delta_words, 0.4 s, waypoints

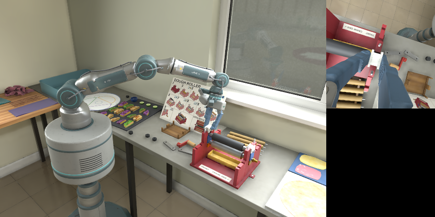R 228 658 1160, -24 93 -27, -76 -1 65, 27. Base. Camera 838, 0 43 90, 100 0 0

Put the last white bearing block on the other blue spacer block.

R left 1 down 3 tipaway 0 close 10 B500500500
